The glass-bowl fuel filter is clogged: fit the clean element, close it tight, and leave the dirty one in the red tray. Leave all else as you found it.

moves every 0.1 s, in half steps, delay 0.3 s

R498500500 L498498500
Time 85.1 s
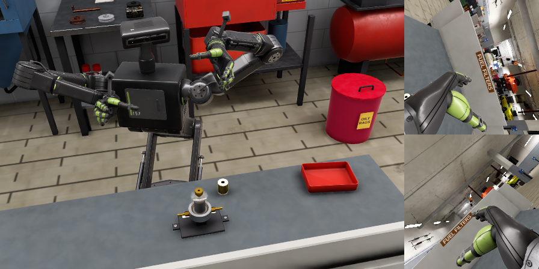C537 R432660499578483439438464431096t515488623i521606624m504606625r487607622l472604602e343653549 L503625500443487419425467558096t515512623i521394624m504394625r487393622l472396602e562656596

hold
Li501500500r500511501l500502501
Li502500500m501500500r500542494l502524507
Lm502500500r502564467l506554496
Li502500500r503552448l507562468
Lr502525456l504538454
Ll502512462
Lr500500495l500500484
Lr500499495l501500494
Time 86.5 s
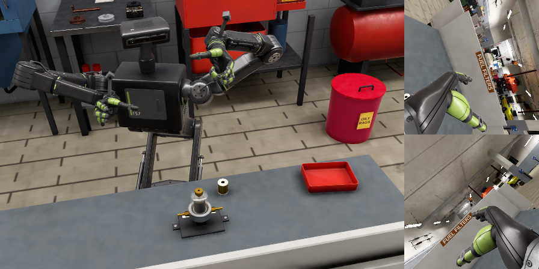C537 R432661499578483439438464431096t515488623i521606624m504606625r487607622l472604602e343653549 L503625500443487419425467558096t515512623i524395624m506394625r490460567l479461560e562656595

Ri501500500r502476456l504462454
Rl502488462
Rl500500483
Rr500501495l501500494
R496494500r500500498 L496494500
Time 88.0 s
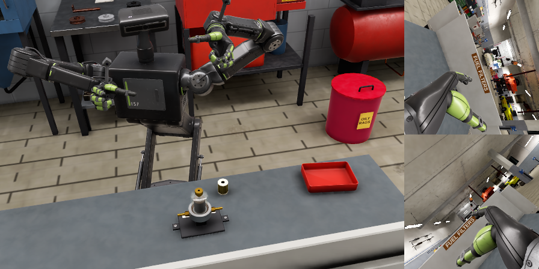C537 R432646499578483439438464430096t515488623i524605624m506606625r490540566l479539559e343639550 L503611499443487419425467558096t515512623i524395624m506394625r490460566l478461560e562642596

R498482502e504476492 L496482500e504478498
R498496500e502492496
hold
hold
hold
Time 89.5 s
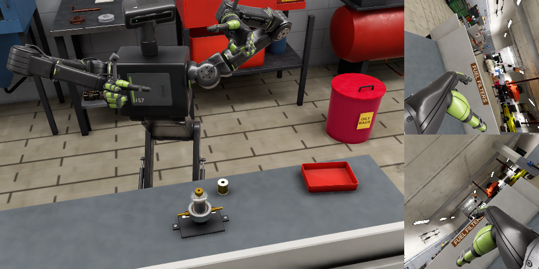C537 R451637485583483448445464424096t515488623i524605624m506606625r490540566l479539559e358630525 L521602492452487413420467550096t515512623i524395624m506394625r490460566l478461560e571633593

B542536549
B536531541
B528524532
B519516522
B509507511
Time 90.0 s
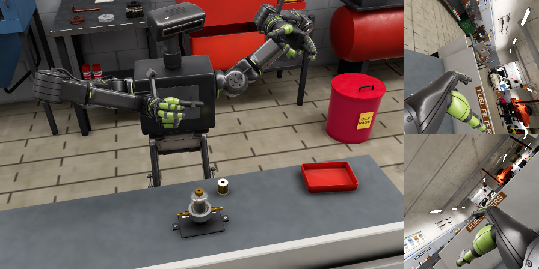C537 R494638461592483465461464415096t515488623i524605624m506606625r490540566l479539559e393630483 L561602482470487406411467533096t515512623i524395624m506394625r490460566l478461560e588633593

hold
hold
hold
hold
hold
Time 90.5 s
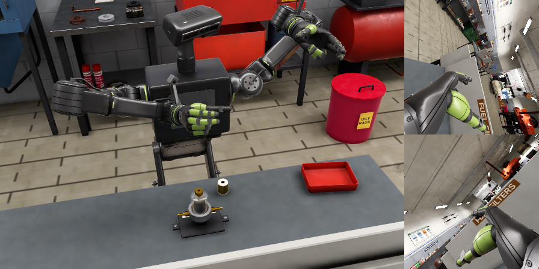C537 R509637456594483472468464413096t515488623i524605624m506606625r490540566l479539559e407630470 L575602482477487404409467526096t515512623i524395624m506394625r490460566l478461560e594633594

hold
hold
R494498502
hold
hold
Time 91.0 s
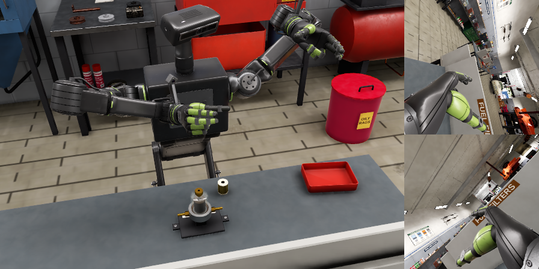C537 R509637456594483472467464413096t515488623i524605624m506606625r490540566l479539559e408630470 L575602482477487404409467526096t515512623i524395624m506394625r490460566l478461560e595633593

R500500498502500498500
R498500492506500496500
R496502486514498492500
R493504478524498485500e496506496
R489504470533498477500e498508496
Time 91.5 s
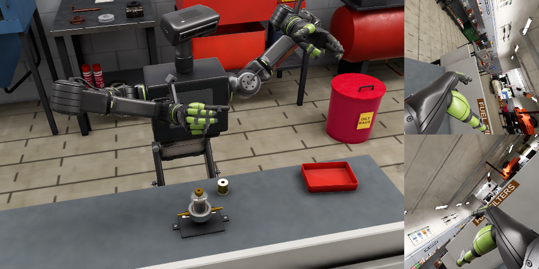C537 R509637456594482472467465412096t515488623i524605624m506606625r490540566l479539559e408630469 L575602482477487404409467526096t515512623i524395624m506394625r490460566l478461560e595633593

R489508464541500471500e498512494
R487514458549500465500e496518490
R485518454555500459500e494522490
R481522448561504453500e492522488
R477530447569506446500e492526488
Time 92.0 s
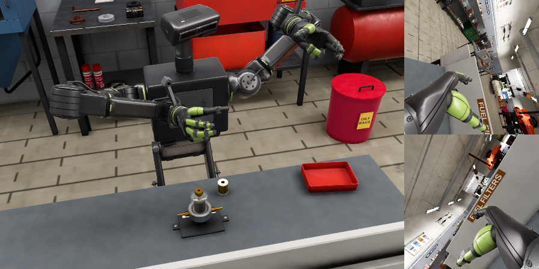C537 R507639449591475468465493407096t515488623i524605624m506606625r490540566l479539559e407633468 L575602482477487404409467526096t515512623i524395624m506394625r490460566l478461560e595633593

R475538449575508440500e490528488
R473546453579514436500e490530488
R471550459580518432500e492530490
R473556467582524428500e490530490
R473562477586528426500e490532492
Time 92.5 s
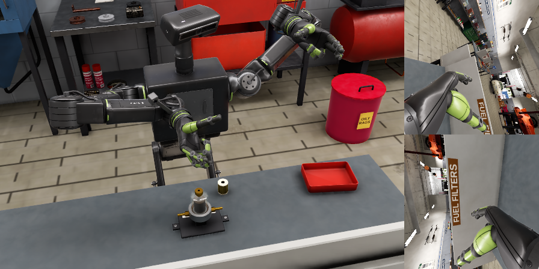C537 R502646435574462444475561425096t515488623i524605624m506606625r490540566l479539559e405639465 L575602482477487404409467526096t515512623i524395624m506394625r490460566l478461560e595633593

R478564489588532426500e488536492
R480562500588536428500e488536492
R484558512588540432500e488532494
R491550522589542436500e486530496
R495542530587542440500
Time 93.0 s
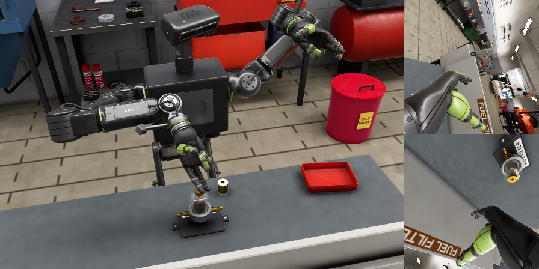C537 R494663426535486407523597494096t515488623i524605624m506606625r490540566l479539559e402648462 L575602482477487404409467526096t515512623i524395624m506394625r490460566l478461560e595633593

R499530536585544446500
R501520540581542452500
R505510540575538458500
R505502538569534464500
R505494536563532469500
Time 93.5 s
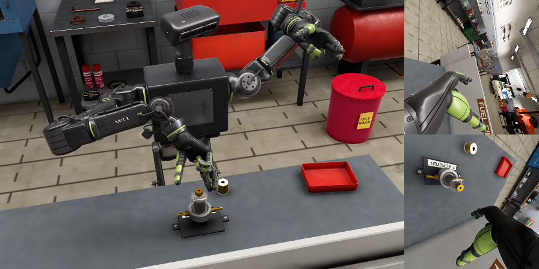C537 R491678432508552415578550537096t515488623i524605624m506606625r490540566l479539559e399657461 L575602482477487404409467526096t515512623i524395624m506394625r490460566l478461560e595633593

R503490532557526475500
R503486526548522481500
R502486520538516485500
R500490514528512489500
R498494508516508494500
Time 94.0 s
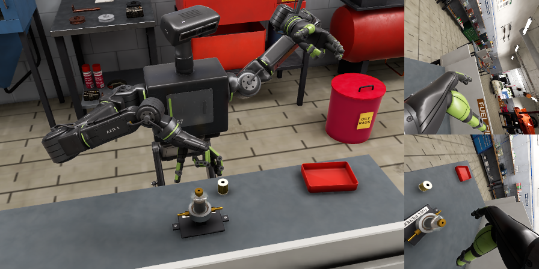C537 R493680444510591459597500525096t515488623i524605624m506606625r490540566l479539559e397664461 L575602482477487404409467526096t515512623i524395624m506394625r490460566l478461560e595633593

R498496504
R500498502502500498500
hold
R498498500
hold
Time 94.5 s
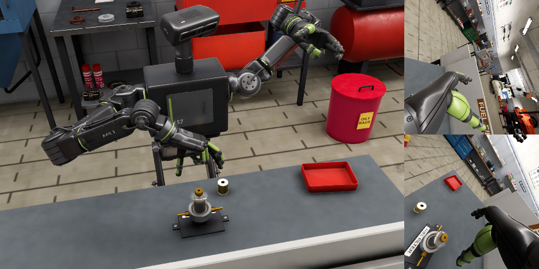C537 R494678448515597479598487513096t515488623i524605624m506606625r490540566l479539559e396665461 L575602482477487404409467526096t515512623i524395624m506394625r490460566l478461560e595633593

hold
hold
R496496502
hold
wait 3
L498500500500502502500
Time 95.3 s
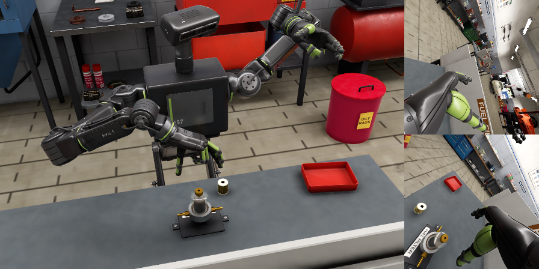C537 R494678448516597479598487513096t515488623i524605624m506606625r490540566l479539559e396665461 L575602482477487404409467526096t515512623i524395624m506394625r490460566l478461560e595633593

L496504498500506508500
L494510496500510516500e504508502
L490516494501514522500e504510504
R498500500 L486520492501518530500e508514502
L482522492501522538500e512520500
L478522493501526546500e514524500
L476518493499530554500e516528500
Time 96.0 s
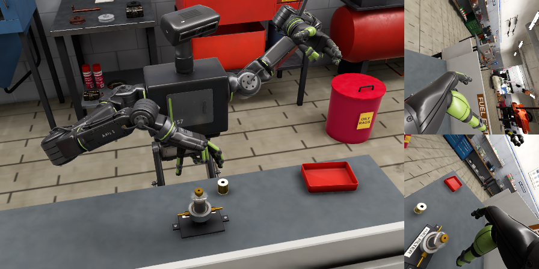C537 R494678448516597479598487513096t515488623i524605624m506606625r490540566l479539559e396665461 L574604481471484405415458533096t515512623i524395624m506394625r490460566l478461560e596635593

L474514495497532562500e516530496
L472506497496534568500e518534496
L474498499496536576500e520538492
L480488500494536584500e522540490
L490478500494534590500e524542487
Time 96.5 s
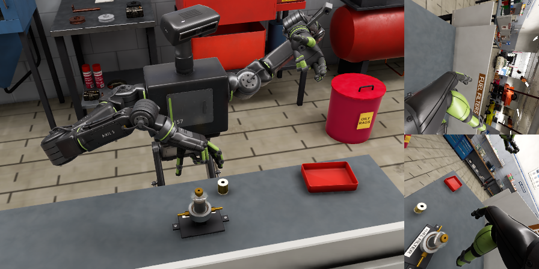C537 R494678448516597479598487513096t515488623i524605624m506606625r490540566l479539559e396665461 L568609479460467415453427550096t515512623i524395624m506394625r490460566l478461560e600642593

L504474498496532596500e524542481
L520472496496530602500e522542482
L536474489496528606500e523544475
L550482483500524608500e521540472
L563496473505522610500
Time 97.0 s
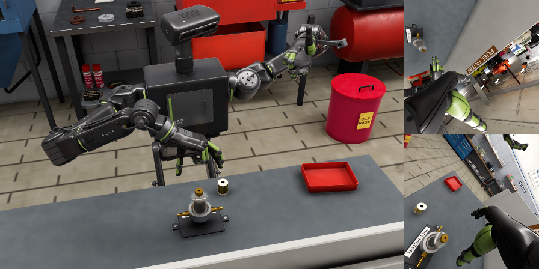C537 R494678448516597479598487513096t515488623i524605624m506606625r490540566l479539559e396665461 L565605479476434429536426557096t515512623i524395624m506394625r490460566l478461560e605652590

L571516462511518612500e517536466
L573538454517514610500
L569560446522510606500
L559578441526506601500e515524460
L545600439532502597500e515526456
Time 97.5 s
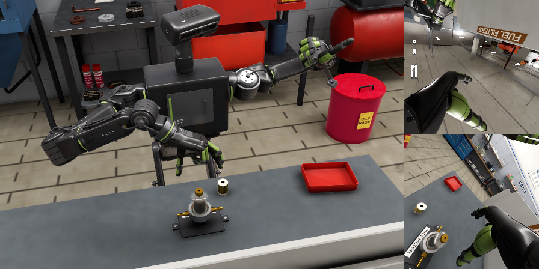C537 R494678448516597479598487513096t515488623i524605624m506606625r490540566l479539559e396665461 L582603473531438428591497541096t515512623i524395624m506394625r490460566l478461560e611663583

L527616441538502591500e511522458
L511626450542500583500
L495628460544498575500
L479628470548496567500e505512462
L470624483549496559500
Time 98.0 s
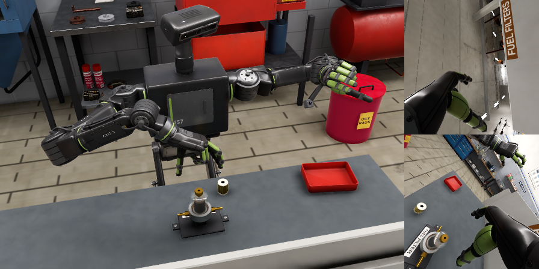C537 R494678448516597479598487513096t515488623i524605624m506606625r490540566l479539559e396665461 L598629456556505417562564546096t515512623i524395624m506394625r490460566l478461560e614669572

L462614493547498549500
L460602503545498541500
L460588511543496533500
L464576517539496527500
L466562519532498521500
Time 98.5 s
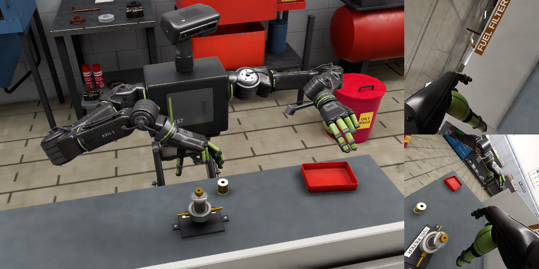C537 R494678448516597479598487513096t515488623i524605624m506606625r490540566l479539559e396665461 L593666449535567435520562576096t515512623i524395624m506394625r490460566l478461560e616673562

L472546517526498515500
L478532514520500512500
L484520510514500508500
L492510508
Le502482504
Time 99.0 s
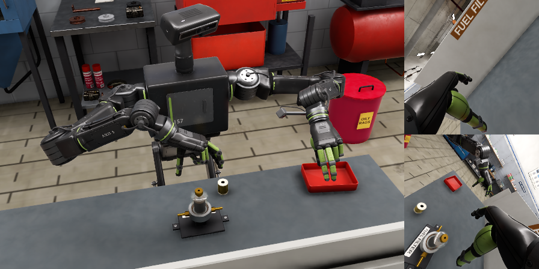C537 R494678448516597479598487513096t515488623i524605624m506606625r490540566l479539559e396665461 L584687453517591463505537593096t515512623i524395624m506394625r490460566l478461560e616676555

Re502502502 L498496502500500500500e502460514
hold
hold
R498500502502508500500t500509501i500488501m500491500 Lt500491501i500512501m500509500
R498504500504516498500t500512501i500485501m500488500 Lt500488501i500515501m500512500
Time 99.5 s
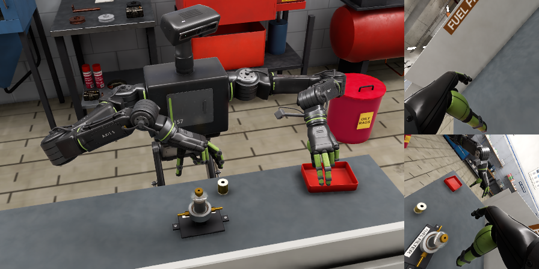C537 R494678448516597480598487513096t515488623i524605624m506606625r490540566l479539559e396665461 L582690455514594469504531595096t515512623i524395624m506394625r490460566l478461560e616673556

R498506502506524498500t500513501i500487500m500488500 Lt500487501m500512500
R496510502508530496500t500512500i500489500m500488500 Lt500495500m500505500
R498512502508532496500t500513500i500488500m500488500 Lt500496500m500505500
R498512500508534496500t500512500i500488500m500488500 Lt500489501i499505501m500505500r500500499l501499499
R498512500508534498500t500512500i500495500m500488500 Lt500498500i499500500m500503500l501500500
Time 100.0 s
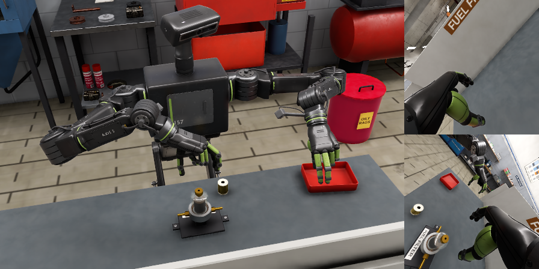C537 R494679448514597481599486502079t515499624i524591625m506595625r490540566l479539559e395665462 L582690455514594469504531595079t515501624i524409625m506405625r490460566l478461560e616672556

R498512502508534498500t500504500i500495500m500495500 Li500499500
R498512502508534498500t500503500m500495500
R498512502506534496500t500498500i500499500m500499500
R498514502506534498500t501512498i500495499m500493498r500501499l500500499
R498512500508534498500t500503500i500499500m500499500r500501500l500500501
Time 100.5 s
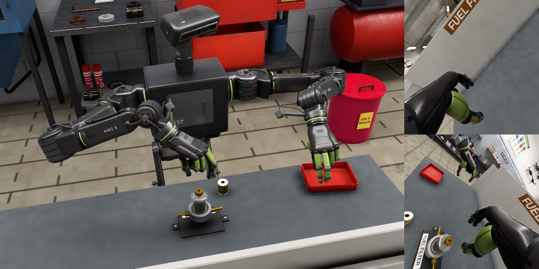C537 R494683448512598484594484471047t515516624i524578625m506578625r490540566l479539559e393664463 L582690455514594469504531595070t515495625i523411626m506410625r490460566l479461559e616672556

R498512500508534498500t501515498i499492499m500493499r500500498l500500499
R498514502506534498500t499496501i500502501m500502501r500500501l500500501e516484496
R498512502506534498500i500502500e522486493 L498496502
R498510502506534500500r500500501e524488491
R498510502506528500500t500497500
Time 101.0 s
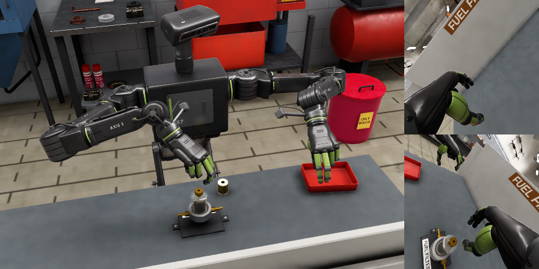C537 R494687448509599487580485441036t516522624i523573625m506574625r490540566l479539559e396662462 L582690455514594469504531595072t515497624i524410626m506410625r490460566l479461560e616672556

R498508502504522500500
R498502502502528498500 L496496502
R498500502504542496500 L496496502
R498498502506568494500
R500500502508592492500e584450488
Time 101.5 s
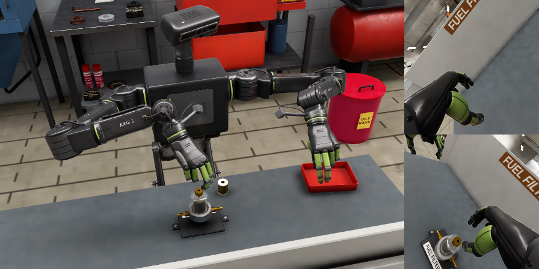C537 R494690448507599490560488421042t515518624i523575625m506575625r490540566l478539560e401660460 L582690455514594469504531595072t515497624i524410626m506410625r490460566l479461560e616672556

R502498502508602490500e590410506
R500498502506606490500e591390524
R496498502506608492500e591390540
R496498504508608492500e589398552
R496498502508606490500e585410558 L496496502
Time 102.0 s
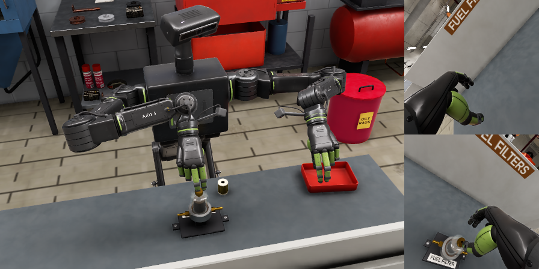C537 R494691448507599491497491400042t515518624i523575625m506575625r490540566l478539560e417648458 L582690455514594469504531595072t515497624i524410626m506410625r490460566l479461560e616672556

R498496500506604490500e577438550
R498496502506590490500e561466537
R498498502506570492500e543486523
R496498502504546496500
R496500502502526498500
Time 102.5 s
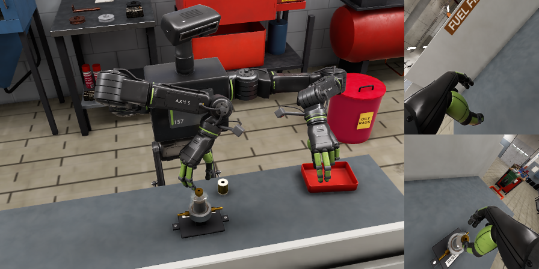C537 R494691448507599490420499440042t515518624i523575625m506575625r490540566l478539560e440623471 L582689455514594469504531595072t515497624i524410626m506410625r490460566l479461560e616672556

hold
hold
R498498504
hold
hold
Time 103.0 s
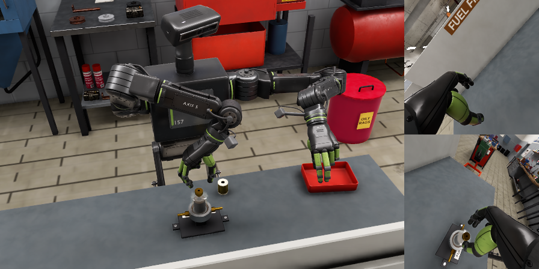C537 R494690448507599490401505486042t515518624i523575625m506575625r490540566l478539560e446622474 L582690455514594469504531595072t515497624i524410626m506410625r490460566l479461560e616672556

hold
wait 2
L496494502
L494494502
hold
hold
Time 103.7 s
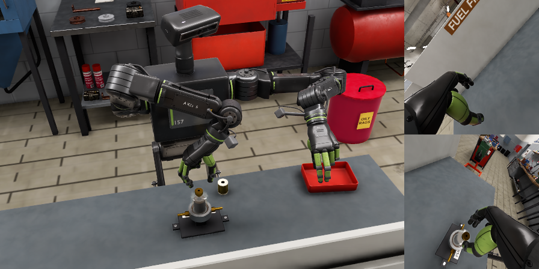C537 R494690448507599490401505485042t515518624i523575625m506575625r490540566l478539560e446622474 L582690455514594469504531595072t515497624i524410626m506410625r490460566l479461560e616672556

L498498502
R496500502t500505500i500496500m500495500
R496510504506502504500
R494522508510502508500t500505500i500496500m500495500
R494538510512500508500t500504500i500496500m500495500
R494548510512498508500t500504500i500496500m500495500
R494544506508500506500t500504500i500496500m500495500
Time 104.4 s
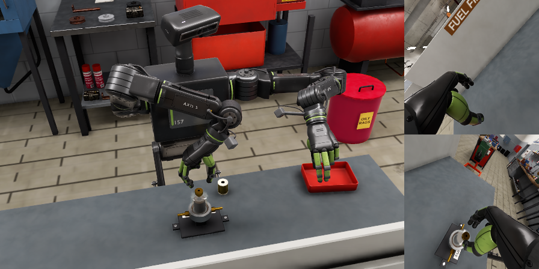C537 R493691448506599492401504486035t515522624i523572625m506572625r490540566l478539560e446623474 L581689455514594469504531595072t515497624i524410626m506410625r490460566l479461560e616672556

R496532502t500504500i500496500m500495500
R498514502t500504500i500496500m500495500
R498502502t500504500i500496500m500498500
Rt500499500i500496500m500500499
Ri500496500
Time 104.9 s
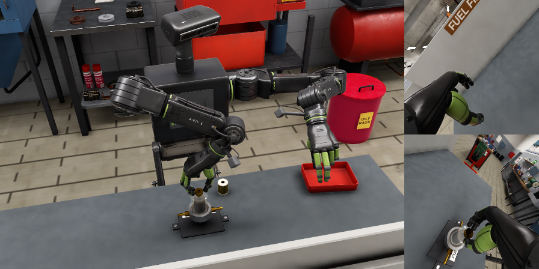C537 R492702450500600500401500486023t515527624i523566625m506565625r490540566l478539560e450629470 L582689455514594469504531595072t515497624i524410626m506410625r490460566l479461560e616672556

Rt500506499i500499500m500496499r500500499
Rt501514497i499496498m500492498r500500497l501501498
Rt501513497i499496498m500493498
Rt501513496i499494498m500492497r500500497l501500497
Rt500513496r500500497l501500497
R496498502r500500497
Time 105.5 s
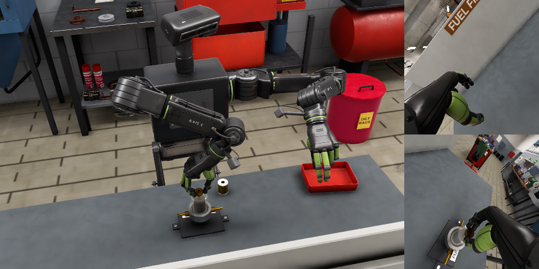C537 R492703450500600500401500486019t515529625i524563625m506563625r490540565l479539559e450629470 L581689455514594469504531595072t515497624i524410626m506410625r490460566l479461560e616672556

Rr500500497l500500498
Rr500500497l500500498
hold
Rr500501497l500501498
hold
R496498504
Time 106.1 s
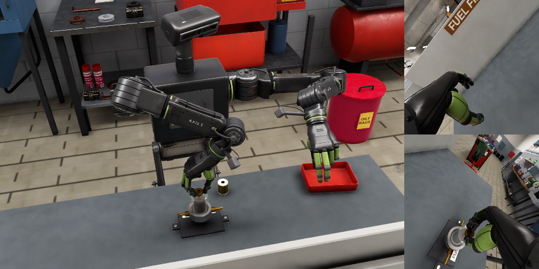C537 R492703450500600500401500486018t516530624i524562625m506563625r490540561l479539555e450629470 L582689455514594469504531595072t515497624i524410626m506410625r490460566l479461560e616672556

Rr500501499l500501498
Rt500515496m500492497
Rt500517495i499493498m500491496r500501499
Rt500519494i499492498m499490496r499501499
R498498502500494500500m499489495r499501499l500501500
R498496502500484500500
R496496504500470500500e492486506
R496494504500452500500t500517495i499493498m500490496
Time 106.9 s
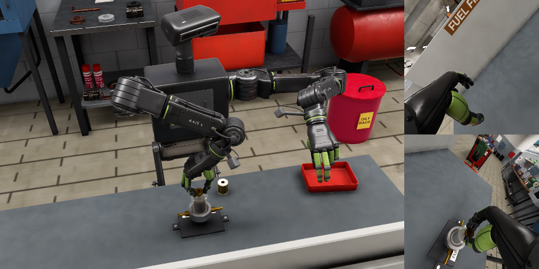C537 R492703450500600500401500486018t516530624i524562625m506563625r490542556l478541551e450629470 L582689455514594469504531595072t515497624i524410626m506410625r490460566l479461560e616672556

R496494502500430500500t500519494
R496496502500408498500i498493497
R496496502500396498500e436482503
R496496500500392500500t499519493
R496494500498392500500
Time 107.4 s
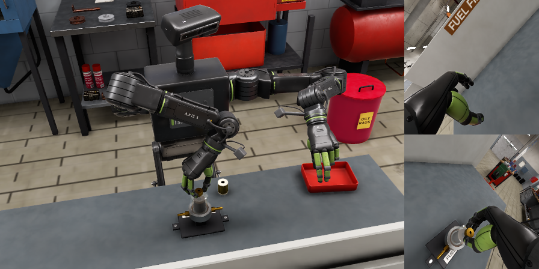C537 R492703450500600500417500444017t517530624i524562625m506563625r490543556l478542551e446626470 L582689455514594469504531595072t515497624i524410626m506410625r490460566l479461560e616672556

R496494500498394500500e402510494
R494496500500394500500
R494494500500392500500e390534499
R496494498500396498500t497519494
R496494498498404498500e414544502
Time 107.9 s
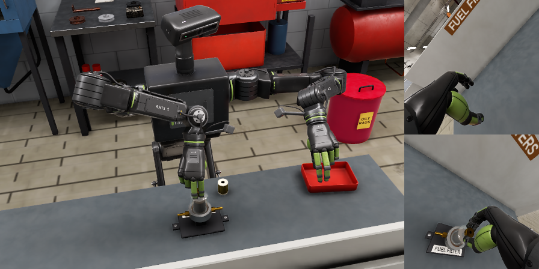C537 R493703451499600500501500400017t517530624i523562625m506562625r490543556l478542551e424625469 L582689455514594469504531595072t515497624i524410626m506410625r490460566l479461560e616672556

R496494498498410498500
R496494498500416498500
R496494498500422498500
R496494498500424498500e476566483
R498494498500420498500t496518494i499492498m500489495e487592470
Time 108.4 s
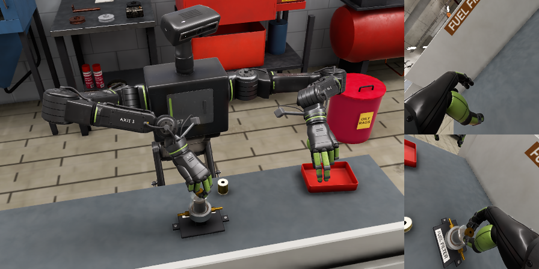C537 R492703451499600500574501432017t517530624i523563625m506563625r490543556l478542551e400636469 L581689455514594469504531595072t515497624i524410626m506410625r490460566l479461560e616672556

R498494498500418498500e505606464
R496494498500410498500e529598463
R496494498500400498500
R498494498500394498500
R498494498500394498500
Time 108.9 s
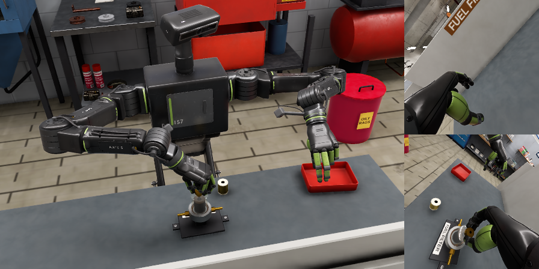C537 R492703451499600500600501507018t516530624i524563625m507563625r490543556l478542551e395656463 L581689455514594469504531595072t515497624i524410626m506410625r490460566l479461560e616672556

R498496498500394498500e593512474
R498496500500392500500e598488482
R500496500500392500500m499487494
R500496500500392500500e598478496
R500496502500392500500e590446506
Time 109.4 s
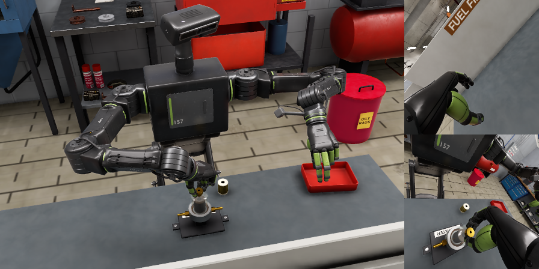C537 R492703451500600500550500586017t515531624i524563625m507564626r490543556l478542551e413668455 L581689455514594469504531595072t515497624i524410626m506410625r490460566l479461560e616671556

R500496502500394500500e580424516
R500496504500406502500e571424522
R500496504498422502500t498516495i499494498m499489495e555432525
R498498504500444500500t499508498i500497499m499495498e536454519
R498498504500466500500t500499500i500501500m500501500e522472513
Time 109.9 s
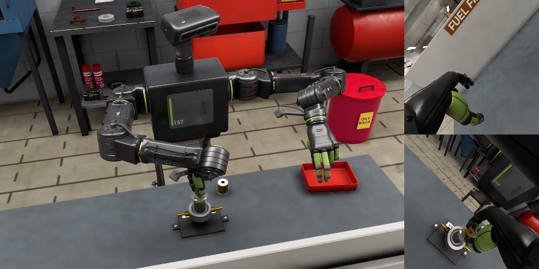C537 R492703450500600500457500590017t515530624i524562625m507563625r490543556l478542551e437657455 L581689455514594469504531595072t515497624i524410626m506410625r490460566l479461560e616672556

R498498504500482500500t500498500i500503500m501503500
Rt500496500i500505500m501505500
R498498502t499493500i500509500m500508500r500498502l500499501
Rt499493499r500498506l501498505
Rt499496500r500500505l500499503
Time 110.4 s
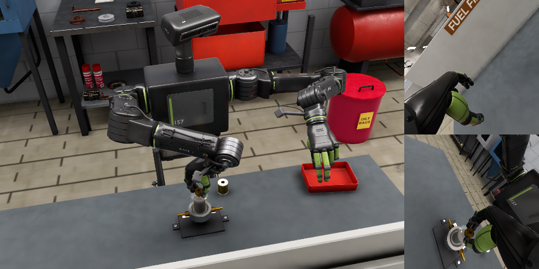C537 R492703450500600500427500568022t516527625i524564625m507565625r490543556l478542551e445646459 L582689455514594469504531595072t515497624i524410626m506410625r490460566l479461560e616672556

Rt500499500r500500503l501498505
Rr500500502l500500503
Rr500500502
Rt500501500i500499500m500499500r500499504l501499503
R498498502500516500500t500505500m500498500l501499502
